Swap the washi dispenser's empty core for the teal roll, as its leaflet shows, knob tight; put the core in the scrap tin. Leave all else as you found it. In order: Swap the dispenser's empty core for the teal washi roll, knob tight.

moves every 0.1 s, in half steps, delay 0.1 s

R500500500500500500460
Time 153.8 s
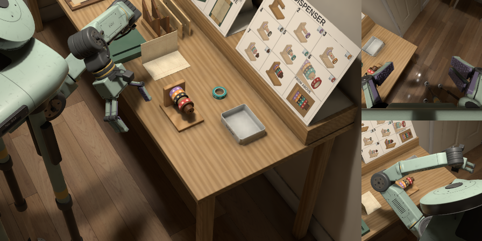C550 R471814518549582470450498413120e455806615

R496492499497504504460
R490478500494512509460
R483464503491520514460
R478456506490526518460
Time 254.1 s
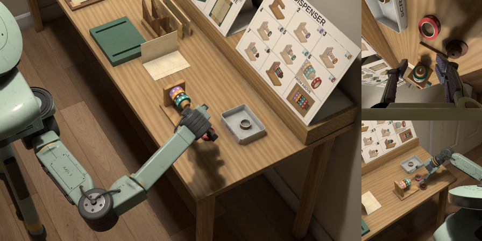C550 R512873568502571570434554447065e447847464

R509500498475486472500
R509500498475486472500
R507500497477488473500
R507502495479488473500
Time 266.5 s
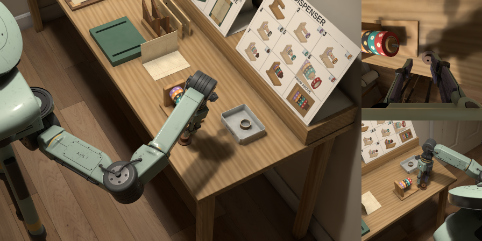C550 R505876561482597519554526420043e463839480

R495508493489468484500
R495508493489468484500
R497508493489468484500
R497508495489470485500
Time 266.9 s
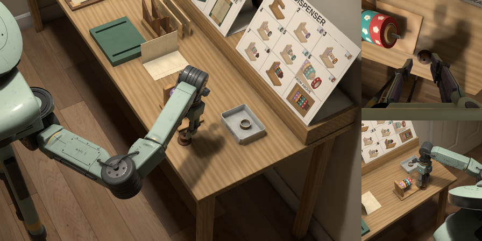C550 R504878560491599508575512435043e462834480

R497506495492476488500
R498504498496482491500
R498502498497490495500
hold
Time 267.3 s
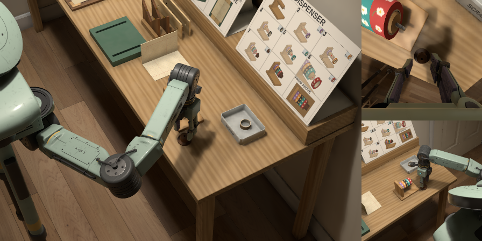C550 R504879559499600501586501449043e462832480

hold
hold
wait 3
R500518500
R500534500
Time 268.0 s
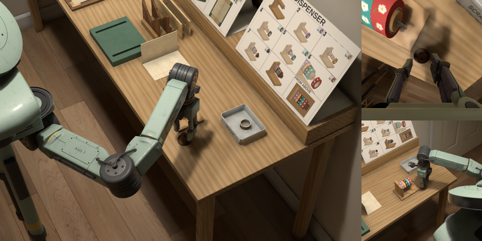C550 R503879559500600500587500451043e462832480

R500538502
R500532500
R500520500
hold
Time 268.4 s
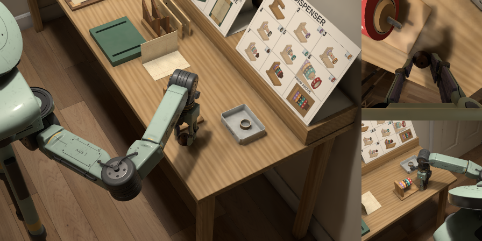C550 R503886559500600500587500451043e462835480

hold
R500500500500500500475
hold
hold
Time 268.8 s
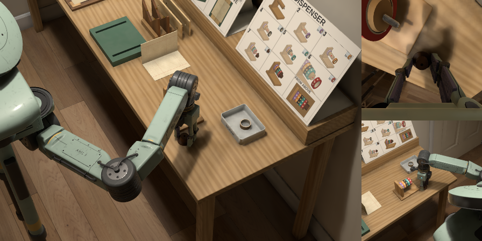C550 R503887559500600500587500451041e462836479

hold
hold
hold
hold
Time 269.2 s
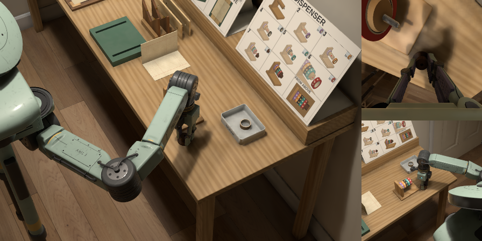C550 R503887559500600500587500451026e462836479

hold
R500500500500500500490
hold
hold
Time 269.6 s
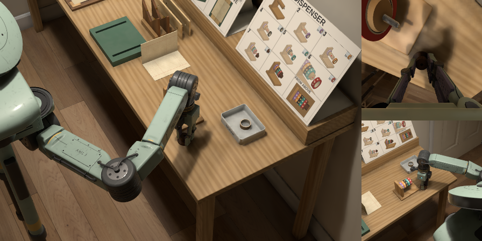C550 R503887559500600500587500451025e462836479

hold
hold
R500472500502500498500
R502448502506496499500
R504456503517490497500
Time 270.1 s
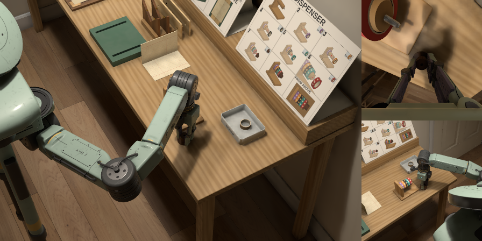C550 R504885559500600500587500451025e462835479

R507482506527484497500
R509494506533480497500
R509496506534480495500
R507496506532480494500
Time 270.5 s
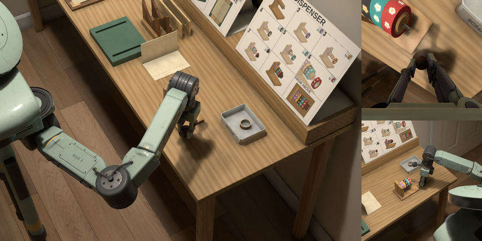C550 R505879560501598518592506461025e458840474

R507496506532480494500
R509496506534480495500
R507496506533480497500
R507496506531480496500
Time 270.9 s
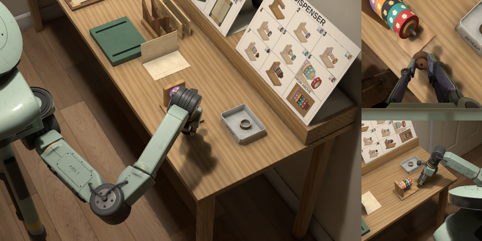C550 R506878561501591541597510477025e453852469

R507496506532480494500
R507494506534480495500
R507496506531480496500
R507496506534478495500
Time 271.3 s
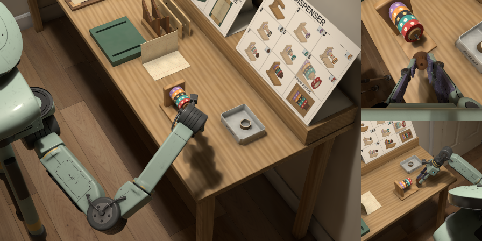C550 R508877563496579561599510494025e450865468

R507496506534478495500
R507494506532480494500
R507494506531480496500
R505496505531480496500
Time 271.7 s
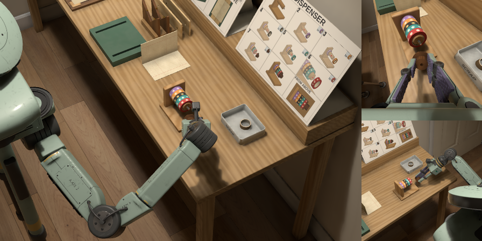C550 R509876564488562577599505512025e449877471

R507496506534480495500
R507494506534480495500
R505494505533480497500
R505494505531480496500
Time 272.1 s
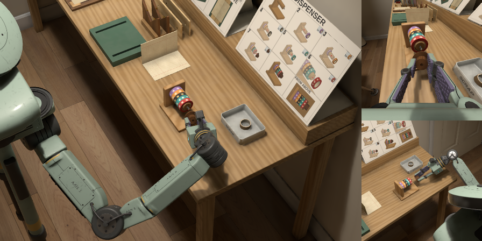C550 R511875565477543588596497527025e450886477

R505496505529480496500
R505496503526484495500
R504498503519490498500
R502498500509494498500
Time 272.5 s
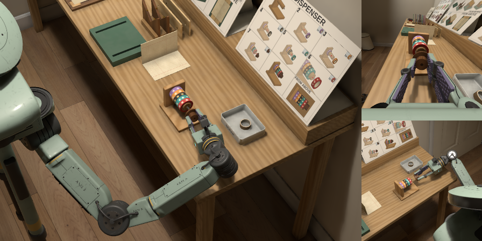C550 R512874566465524591591487538025e453892484

hold
R500500500500500500500
hold
hold
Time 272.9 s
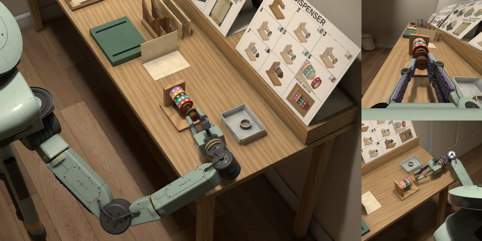C550 R512874566463520591590484540025e453892485

R500498502e498476479
Re498450461
Re497434453
Re497432456
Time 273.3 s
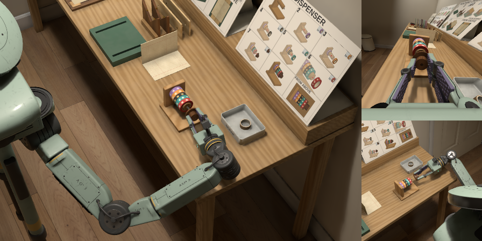C550 R512873566463520591590484540025e453887481

Re499430463
R498500498e500426467
Re500424471
Re502422478
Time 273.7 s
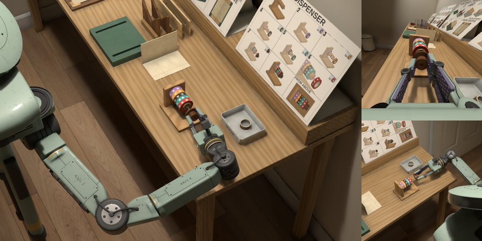C550 R512873566463520591590484540025e453872473

Re507420487
Re507420493
hold
hold
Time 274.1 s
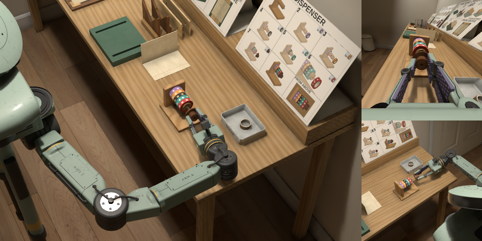C550 R512873566463520591590484540025e454856470

Re507446506
R500500500
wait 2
R502502500506496499500e513458509
R504502503515490499500
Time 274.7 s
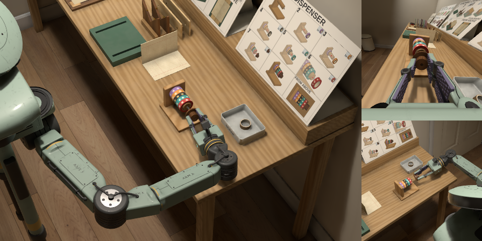C550 R512874566464520591590484540025e454854470

R505502503521486496500
R503504505526484495500
R503504507525484497500
R500504510521486498500
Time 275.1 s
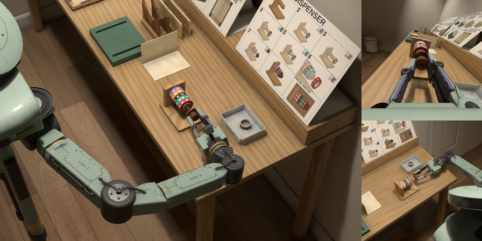C550 R513874566455508589586476545025e459856475

R493504517513492498500
R487502522
R491502516
R496502507
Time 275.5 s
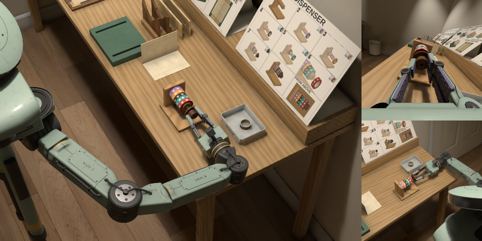C550 R512875570450500586583471548025e461862479

hold
hold
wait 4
R498500502
R497500505
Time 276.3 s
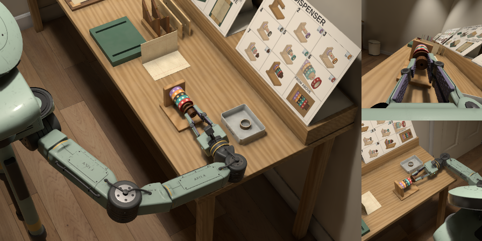C550 R511875571450500587583471548025e461862479

R496500507
R496500507
R494500507
R494500507e502494500
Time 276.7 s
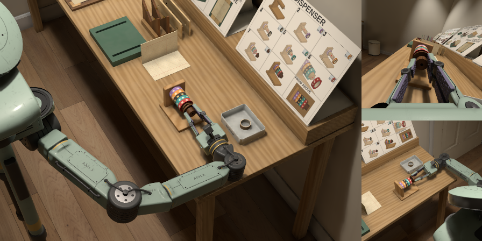C550 R510875572450500587583471548025e461862479

R494500507
R496500507
R497500505
R499500504
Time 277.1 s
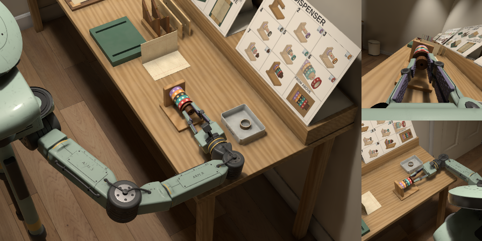C550 R509875573450500586583471548025e461861478

hold
hold
R500500502494500509500
R500500502487500524500
R500500502471500551500e506468501
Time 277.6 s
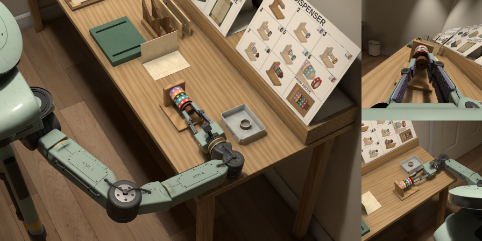C550 R509875573450500586583473548025e461861478

R500500502456500577500
R500500502447500589500e509440506
R500500502447500591500
R500500502446500593500
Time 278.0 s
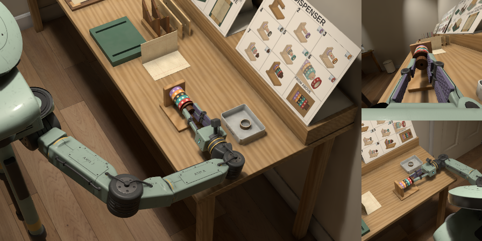C550 R509875573450500586583529548025e463853479

R500500502447500591500e514444519
R500500502446500593500
R500500502447500591500e513446525
R500500502447500591500
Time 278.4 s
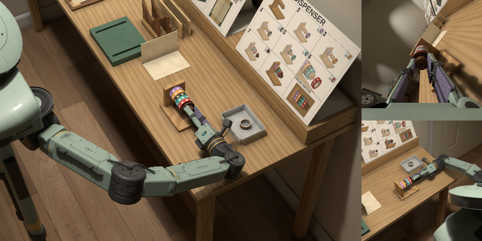C550 R509875573450500587541588524025e465841482

R500500502450500586512
R502500502472500549500e509476518
R502500502494500509500
R500500500523500458500
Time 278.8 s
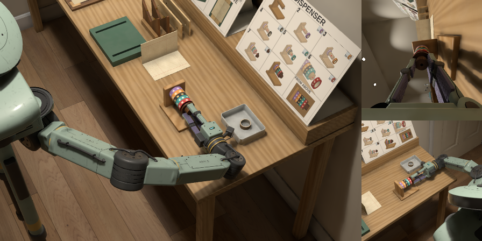C550 R509875574450500587487599493029e467833487

R500500498545500421500e492538478
R500500498556500405500
R500500500556500405500e492550480
R500500498556500403500
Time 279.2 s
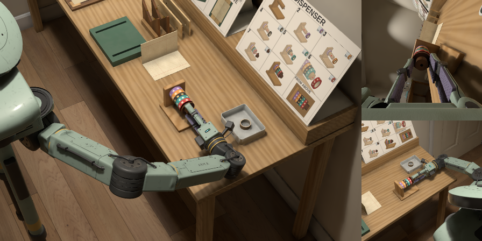C550 R509875574450500587533592519037e465840483

R500500498555500401500
R500500498554500403500e487552485
R500500500556500403500
R500500500556500403500e489558494
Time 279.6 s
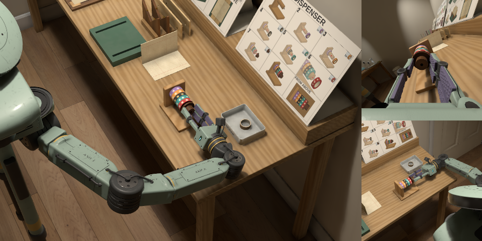C550 R509875573450500586581535547037e463852479

R500502500556500403500
R500500500556500403500e488556500
R500500498553500411481
R500500500532500445500
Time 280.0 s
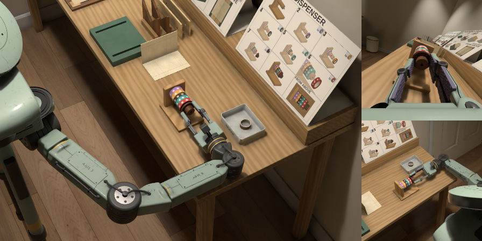C550 R509875573450500586577454545037e461864479

R500500500504500491500
R500500500475500542500e503468495
R500500500455500581500
R500500500446500597500e511440498
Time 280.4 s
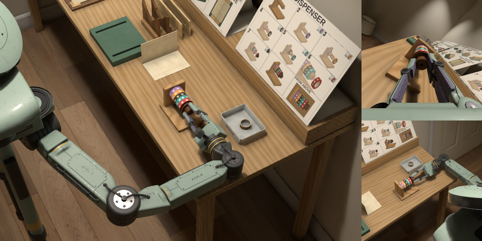C550 R509875573450500586571442541026e460866479

R500500500444500597500
R500500500441500598490e511436504
R500500500443500599500
R500500500444498595500
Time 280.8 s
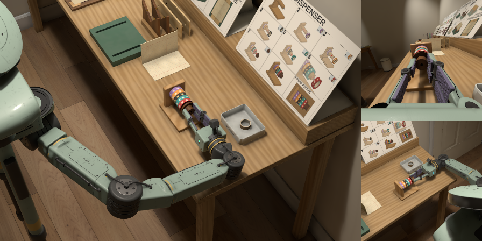C550 R509875573450499587584522549025e462854479

R500500500444498597500e516436522
R500500500444498597500
R500500500443498599500e517446528
R500500500444498595500
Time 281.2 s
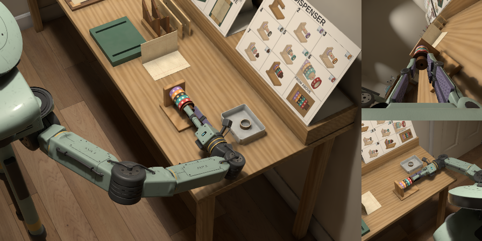C550 R509875573450500587543587525025e465841482

R500500500450498588512e512456529
R500500500471500551500
R500500500494500507500
R500500500523498458500
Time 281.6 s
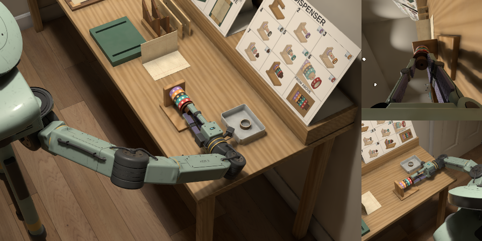C550 R509875573450500587487599493029e467833487

R500500500545498421500e492542478
R500500500554500407500e489544475
R500500500557500401500
R500500500556500403500e488552479
